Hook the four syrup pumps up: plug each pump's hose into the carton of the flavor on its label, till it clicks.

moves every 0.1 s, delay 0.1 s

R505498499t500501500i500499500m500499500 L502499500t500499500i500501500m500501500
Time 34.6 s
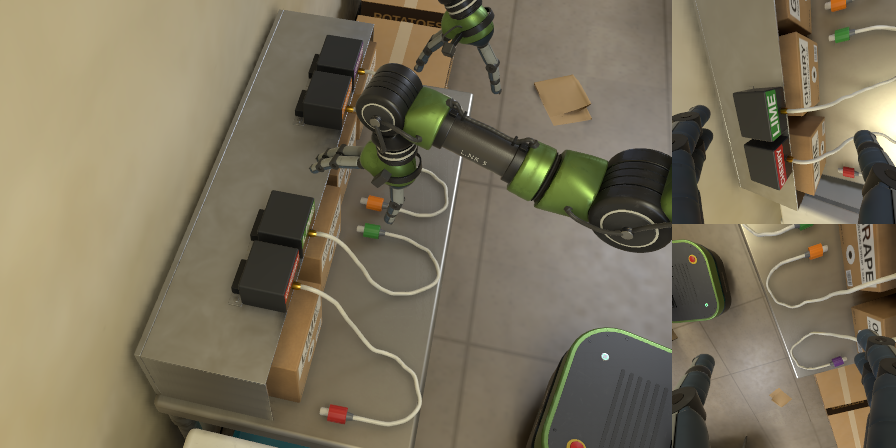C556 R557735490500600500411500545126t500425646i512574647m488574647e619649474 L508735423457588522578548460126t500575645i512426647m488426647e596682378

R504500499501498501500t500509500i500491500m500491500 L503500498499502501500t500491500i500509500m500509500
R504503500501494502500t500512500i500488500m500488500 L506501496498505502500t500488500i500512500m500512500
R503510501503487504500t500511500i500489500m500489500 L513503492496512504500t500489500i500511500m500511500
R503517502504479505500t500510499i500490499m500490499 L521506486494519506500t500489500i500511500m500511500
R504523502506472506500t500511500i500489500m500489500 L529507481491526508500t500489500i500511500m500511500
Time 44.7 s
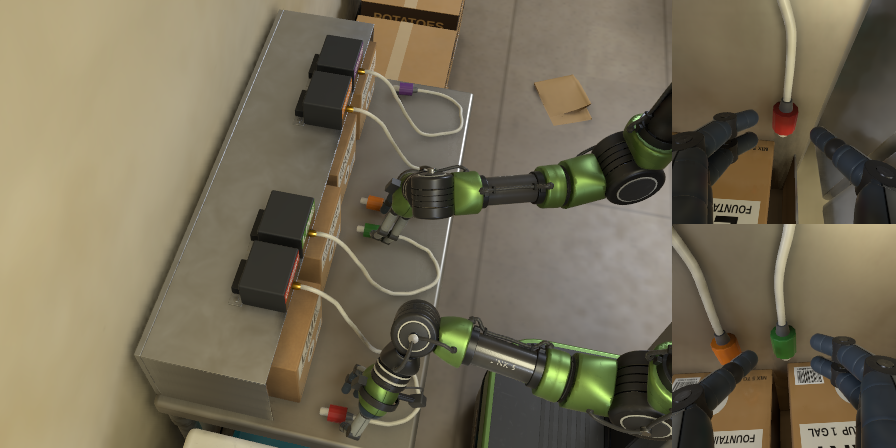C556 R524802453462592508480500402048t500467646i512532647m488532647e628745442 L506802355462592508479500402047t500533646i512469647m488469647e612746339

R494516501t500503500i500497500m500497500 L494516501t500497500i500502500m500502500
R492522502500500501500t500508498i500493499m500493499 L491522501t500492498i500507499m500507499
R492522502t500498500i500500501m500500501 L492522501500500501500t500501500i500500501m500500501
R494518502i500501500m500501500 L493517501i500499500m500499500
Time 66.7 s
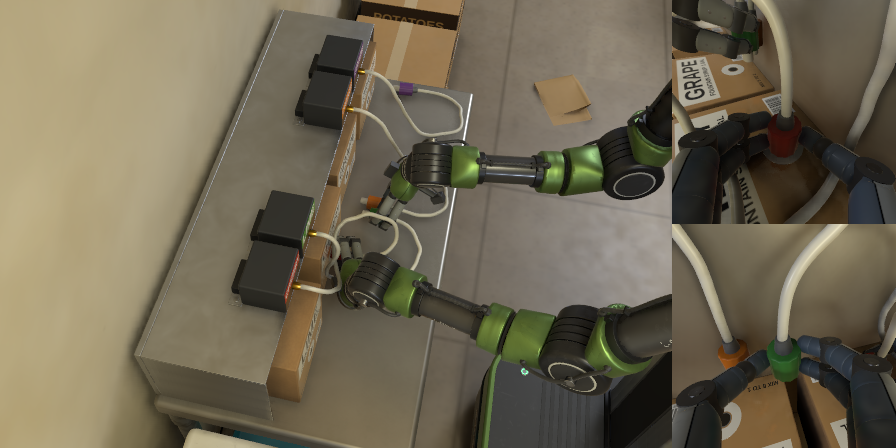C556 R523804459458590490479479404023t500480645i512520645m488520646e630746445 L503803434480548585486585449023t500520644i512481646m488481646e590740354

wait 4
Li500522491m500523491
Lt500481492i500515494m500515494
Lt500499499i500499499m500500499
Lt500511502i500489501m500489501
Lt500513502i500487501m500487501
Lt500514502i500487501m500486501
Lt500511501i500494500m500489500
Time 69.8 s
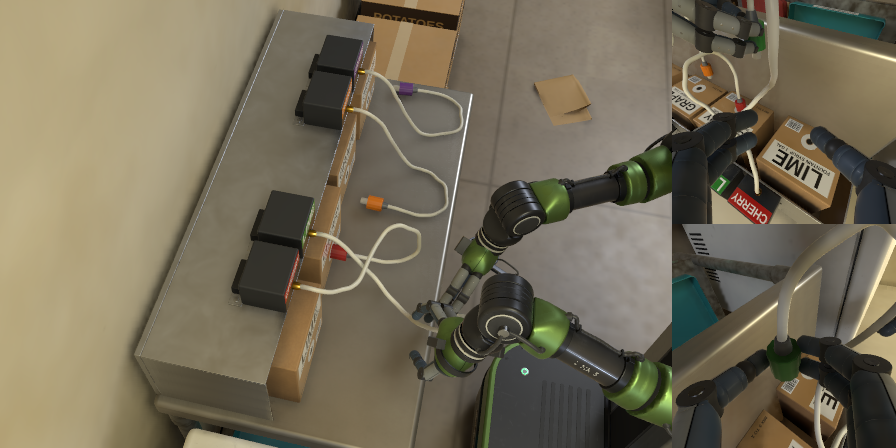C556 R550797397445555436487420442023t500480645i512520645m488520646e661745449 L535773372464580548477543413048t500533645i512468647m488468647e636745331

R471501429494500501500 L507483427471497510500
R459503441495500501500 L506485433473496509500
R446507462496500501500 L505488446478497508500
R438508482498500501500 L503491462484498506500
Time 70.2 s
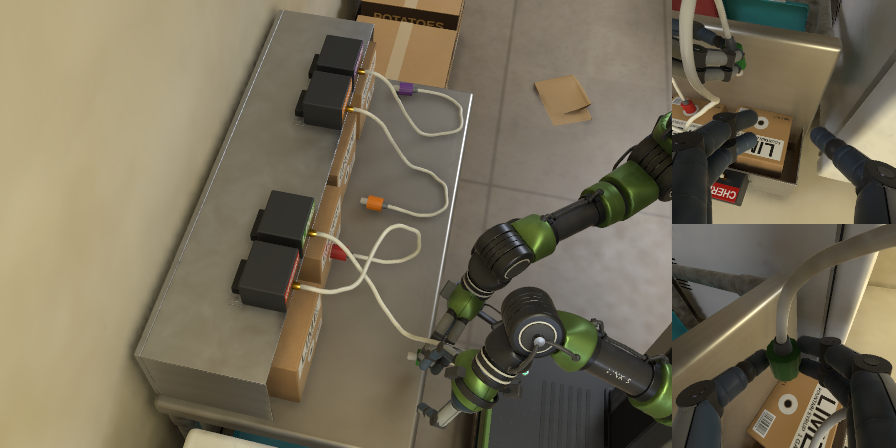C556 R540798375445550433488416447023t500480645i512520645m488520646e646747445 L536768349454586522477512403048t500533645i512468647m488468647e644743329

R433510500 L503494478490499504500
R432510510500501501500
R435509515t500530484i500479492m500477491
R442508517 L501499499
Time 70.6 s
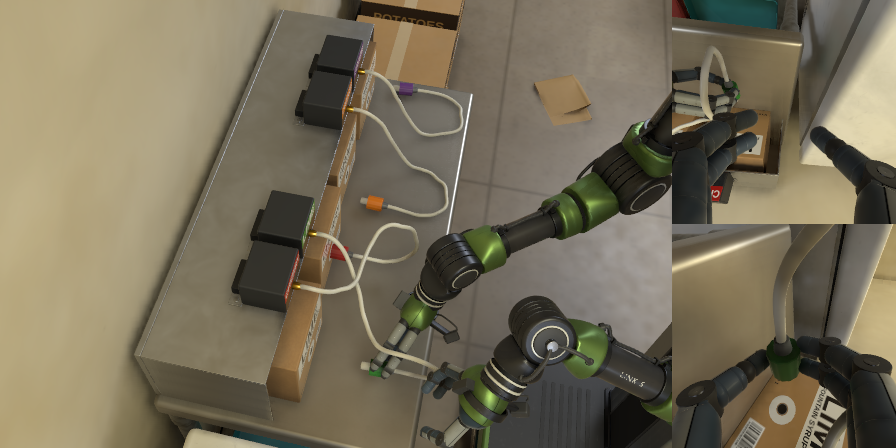C556 R521801374444548432489415449023t500480645i512519645m488520646e628745437 L537766341450586512478501402048t500533645i512468647m488468647e648742328

R455506516501501500500
R468504513
R481501509
R491500505
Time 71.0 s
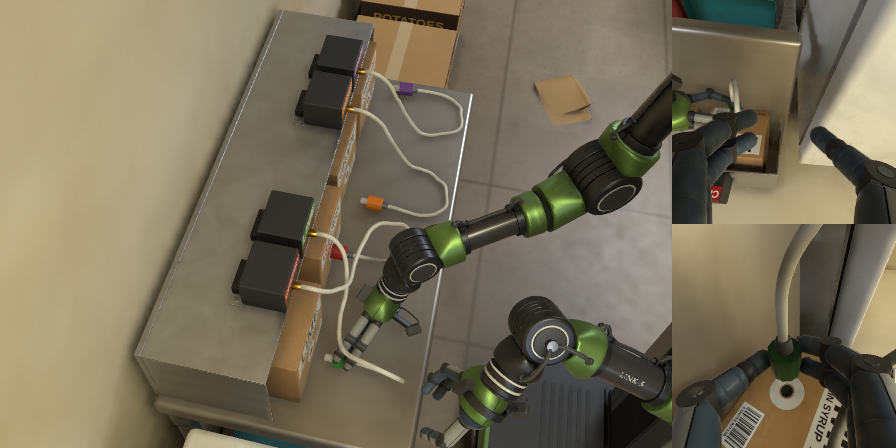C556 R505804379444548433489415448023t500481644i512520646m488520646e614741434 L536766341450586511478500402048t500533645i512468647m488468647e648742328

hold
hold
hold
R498499502
R495498503500501500500
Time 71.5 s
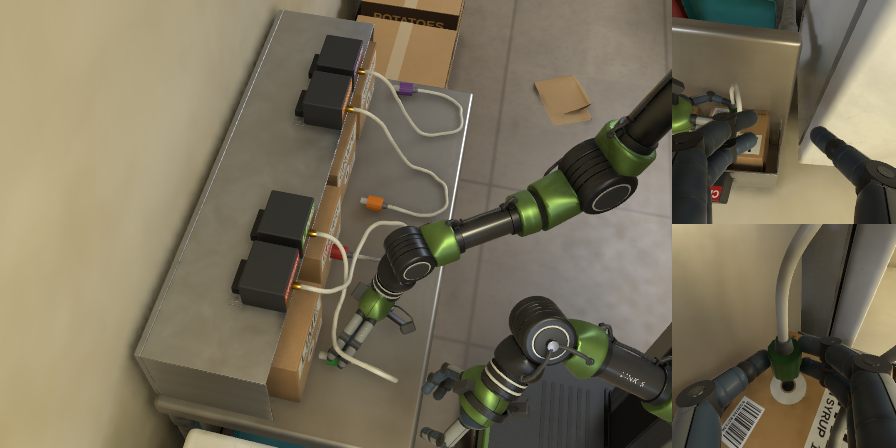C556 R502804380443549433488415448023t500481644i512520646m488520646e611740434 L537766341450586511478500402048t500533645i512468647m488468647e648742328

R492498504
R490498505500501501500
R489498505
R489498504
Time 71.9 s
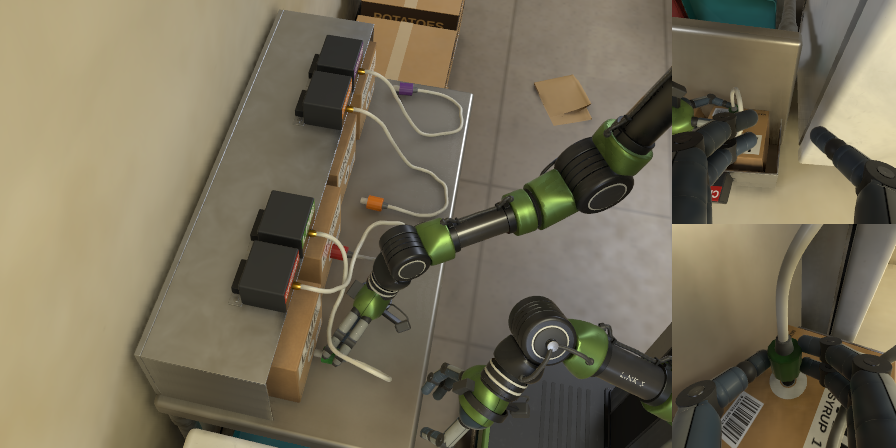C556 R500804381443549434488415448023t500481644i512520646m488520646e609739433 L537766341450586511478500402048t500533645i512468647m488468647e648742328

R490498503
R491499503
R490499503
R489499503
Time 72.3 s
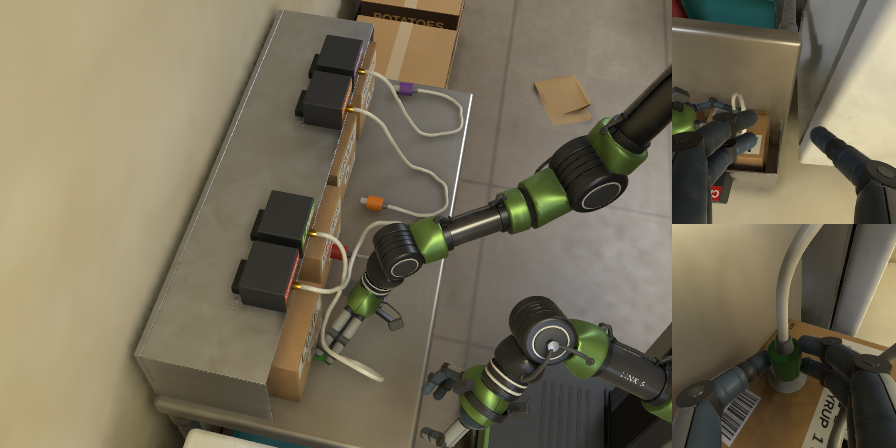C556 R497804382443548434489415448023t500481644i512521646m488521646e606738433 L537766341450586511478500402048t500533645i512468647m488468647e648742328

R489499503
R489498503
R490498503
hold
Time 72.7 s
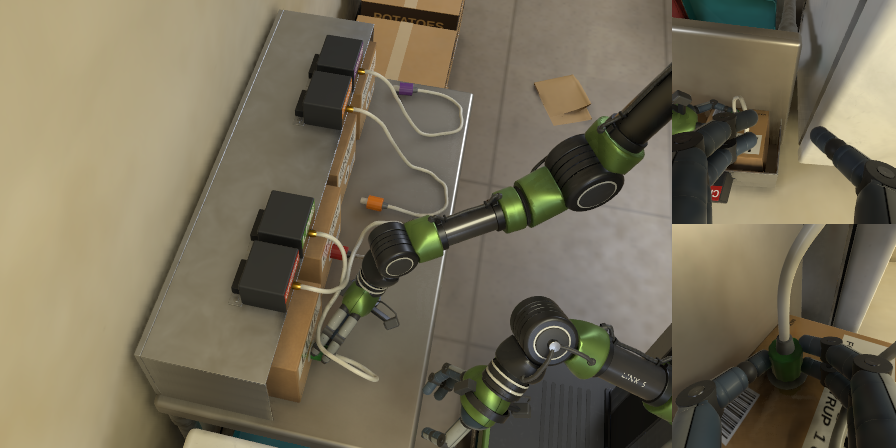C556 R495804383443549434489415448023t500482644i512521646m488521646e604737433 L537766341450586511478500402048t500533645i512468647m488468647e648742328

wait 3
R497498501
R501498500
R503498500
R505498499
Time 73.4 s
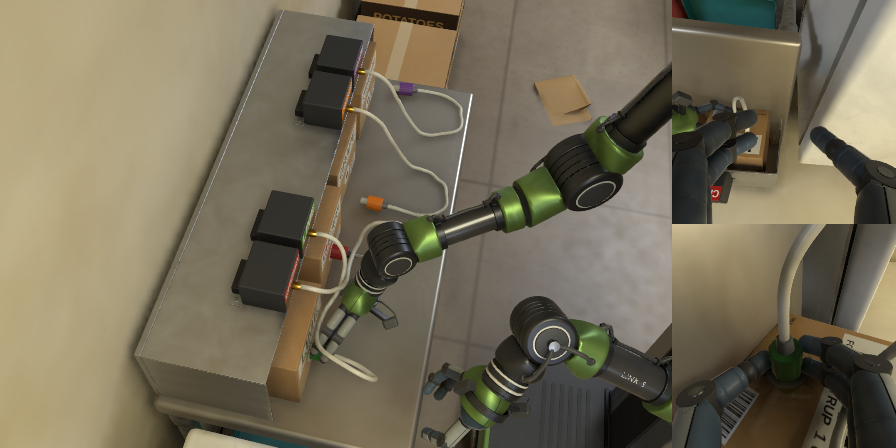C556 R494804383443548434489415448023t500482644i512521646m488521646e604737433 L537766341450586511478500402048t500533645i512468647m488468647e648742328

hold
hold
hold
hold
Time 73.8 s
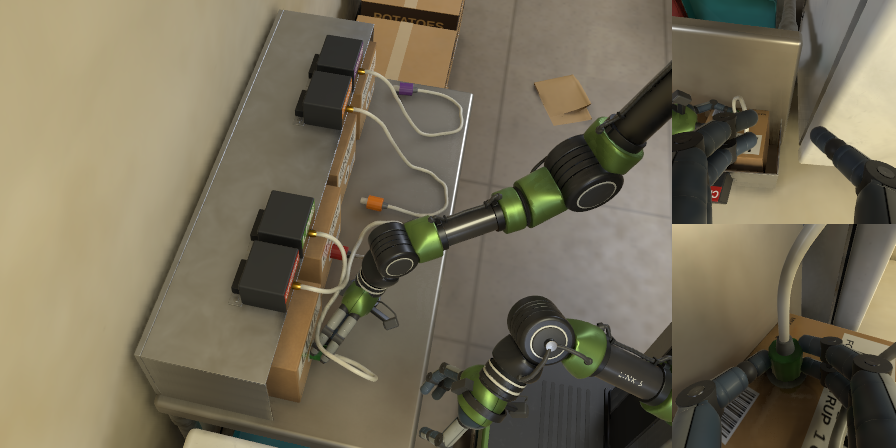C556 R494804383442548434489415448023t500481644i512521646m488521646e605737433 L536766341450586511478500402048t500533645i512468647m488468647e648742328

hold
R501499500500500500500
hold
R502498500
hold
R501499500
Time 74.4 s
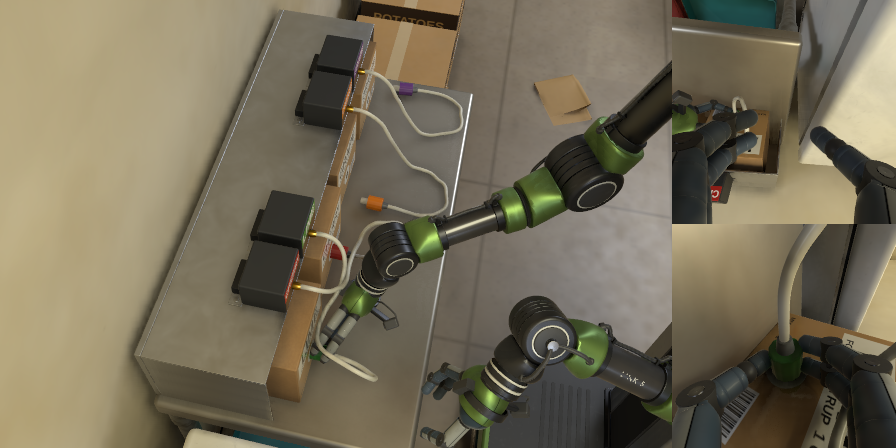C556 R494804383442548434489416448023t500481644i512521646m488521646e605737433 L537766341450586511478500402048t500533645i512468647m488468647e648742328

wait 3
Rt500528486i500477491m500475490
Rt500524489i500481493m500479492
Rt500508496i500493497m500492497
Rt500491501i500507500m500506500
Rt500486502i500511501m500511501
Rt500485502i500512501m500512501
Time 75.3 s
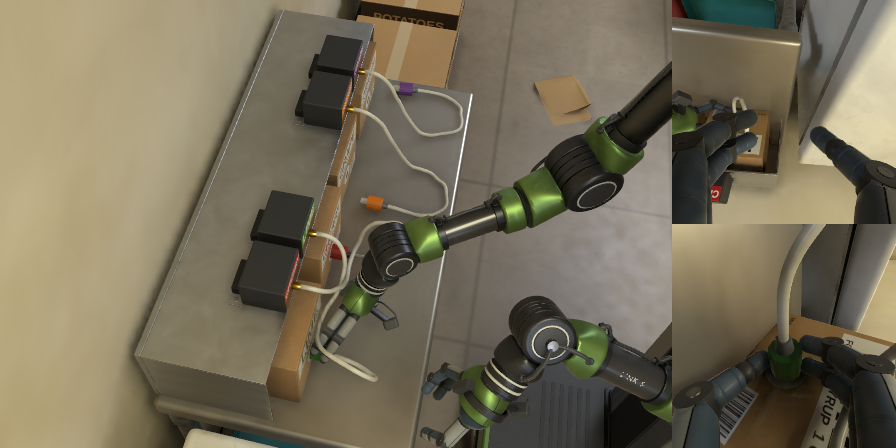C556 R494804383442548434489415448028t500478644i512523646m488523646e604737433 L537766341450586511478500402048t500533645i512468647m488468647e648742328

Ri500508500m500511500
Rt500496500i500503500m500508500
Rt500501500
R505497502t500501500i500499500
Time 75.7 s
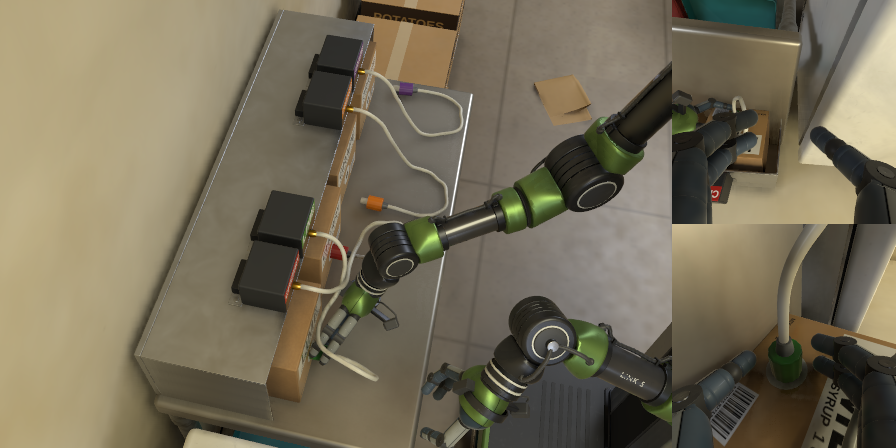C556 R495804383442548434489416448051t500466646i512533646m488535647e604737433 L537766341450586511478500402048t500533645i512468647m488468647e648742328

R512494504t500501500m500501500
R521489508m500499500
R530484512m500498500
R538477513m500497500
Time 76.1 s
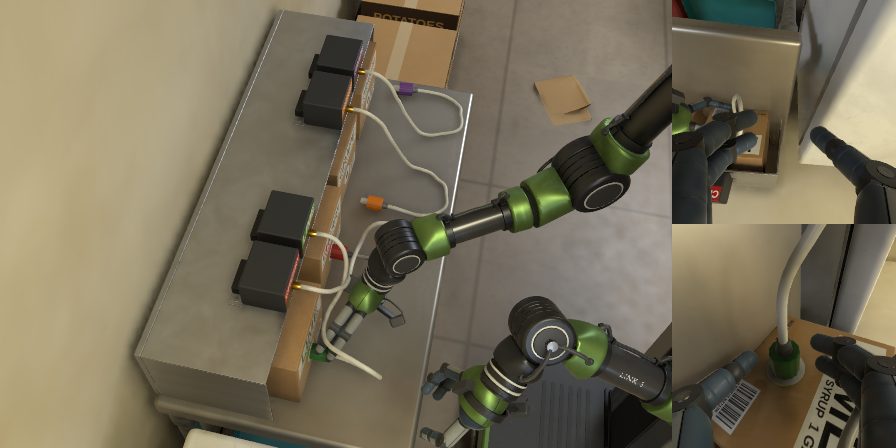C556 R497802383442549434488416448051t500467646i512532646m488536647e608739434 L536766341450586511478500402048t500533645i512468647m488468647e648742328

R546471512
R553466510m500497499
R559462509
R561461515501500500500m500498500
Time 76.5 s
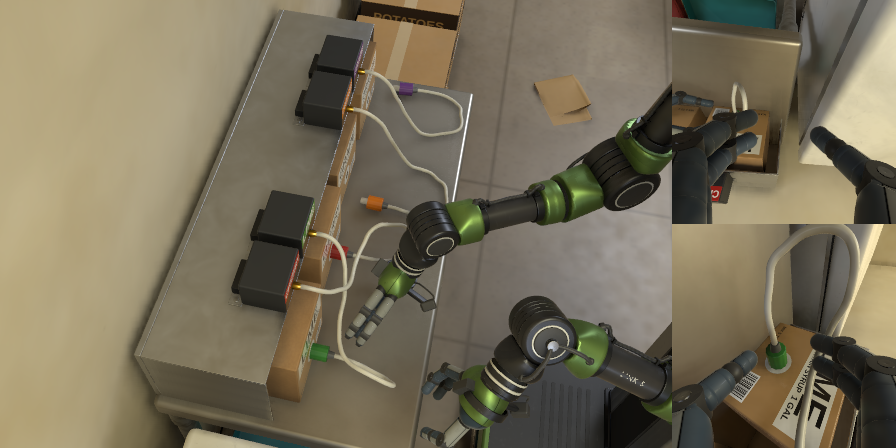C556 R513793387442549435488416448049t500467646i512532646m488533646e624744438 L537766341450586511478500402048t500533645i512468647m488468647e648742328

R560462524505500499500
R554466537511500499500
R547472548519500498500
R540477558524501498500
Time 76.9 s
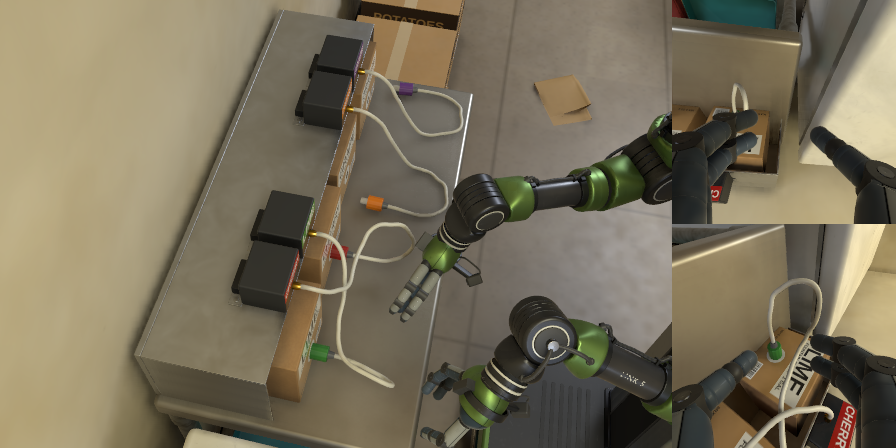C556 R531781395442554439487420442048t500467646i512532646m488532647e642747443 L537766341450586511478500402048t500533645i512468647m488468647e648742328

R535481563527501497500
R532483566527502497500
R530485567528502497500
R529485568528502497500
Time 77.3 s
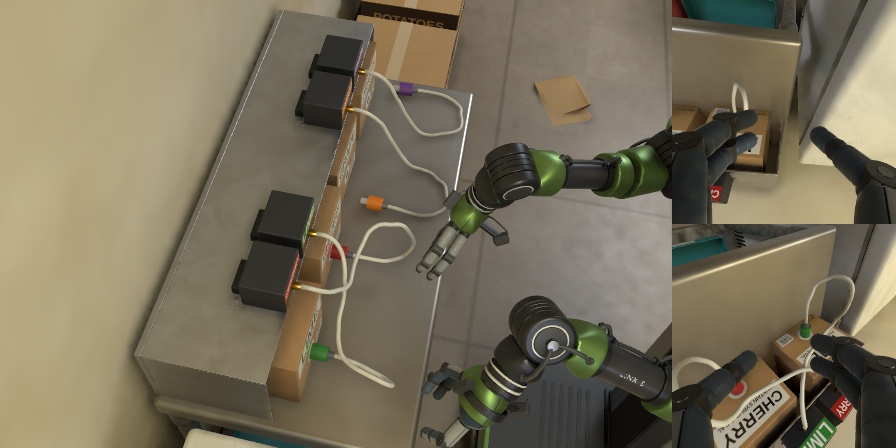C556 R543775415444571457484440422048t500467646i512532646m488532647e652746446 L537766341450586511478500402048t500533645i512468647m488468647e648742328

R529486568528502497500
R529485568528502497500
R529486568529502497500
R529486565528502497500
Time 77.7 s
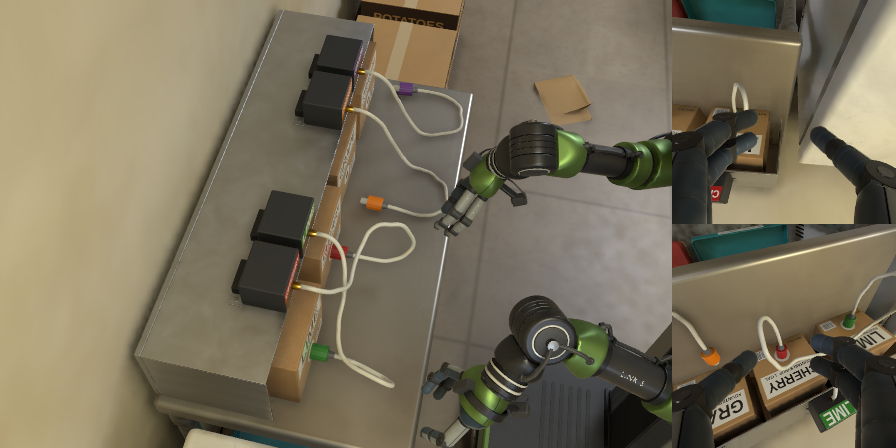C556 R551771435446581478482463409048t500467646i512532646m488532647e659746447 L537766341450586511478500402048t500533645i512468647m488468647e648742328

R527487561526501497500
R522490551522501497500
R517493539517501498500
R510496524511501499500
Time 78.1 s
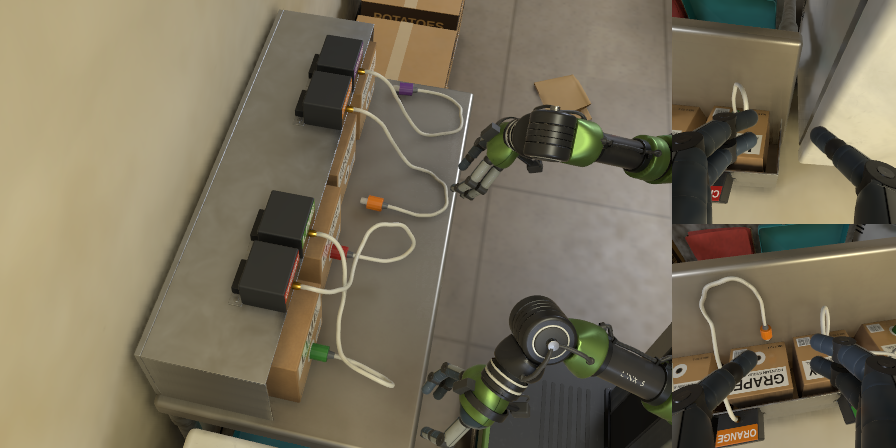C556 R561767456449586504479492402048t500467646i512532646m488532647e667744447 L537766341450586511478500402048t500533645i512468647m488468647e648742328

R506498513
hold
hold
hold
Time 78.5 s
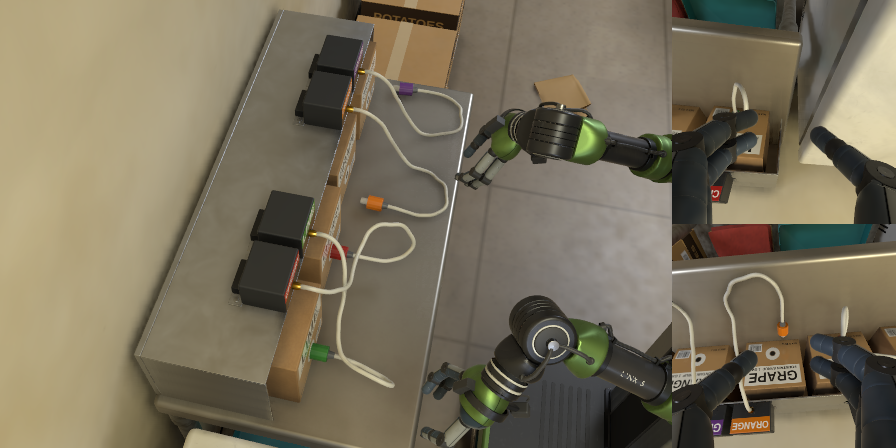C556 R563766461450586510479499402048t500467646i512532646m488532647e670743447 L537766341450586511478500402048t500533645i512468647m488468647e648742328

hold
B500499500
B500493500
B501484500
R501500502500500500500 B501473500
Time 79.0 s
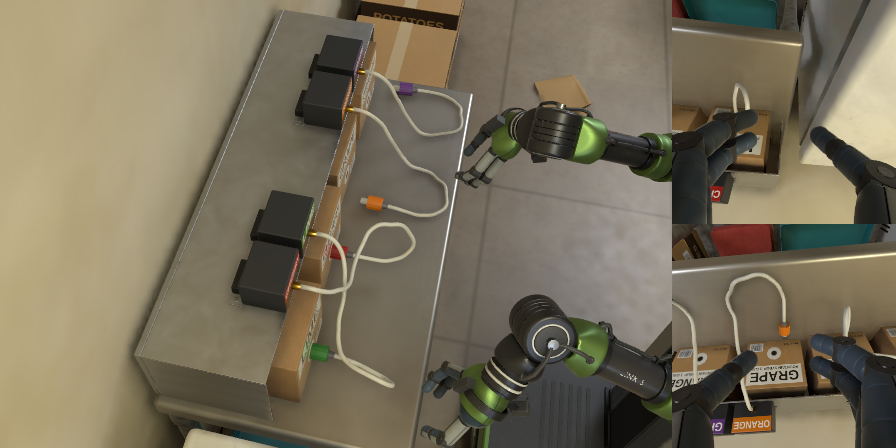C556 R564766462450586511479500402048t500467646i512532646m488532647e670743448 L537766342450586512478501402048t500533645i512468647m488468647e648742330

B501462500
B502452500
B502446500
B502441501
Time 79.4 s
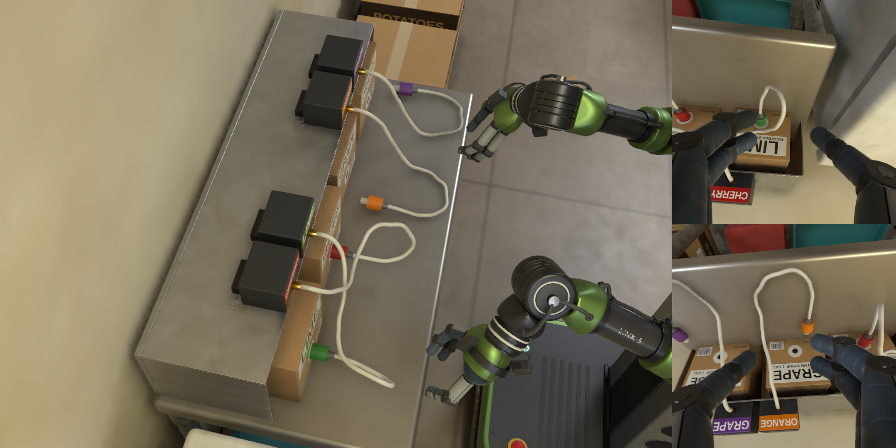C556 R566766477450586511479500402048t500467646i512532646m488532647e673743463 L540766357450586512478500402048t500533645i512468647m488468647e651742345

B502437501
B502435500
B502436500
B502438500
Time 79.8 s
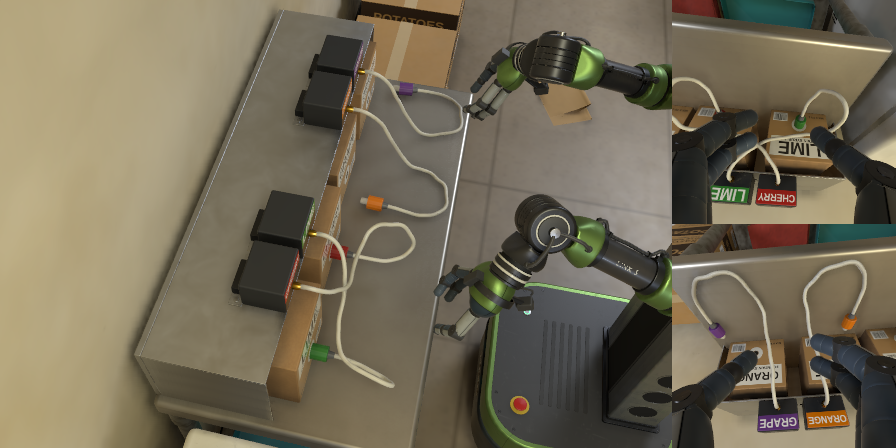C556 R571766504450586511479500402048t500467646i512532646m488532647e678743490 L545766384450586511478500402048t500533645i512468647m488468647e656742372

B502441500
B502447500
B502456501
B502465500
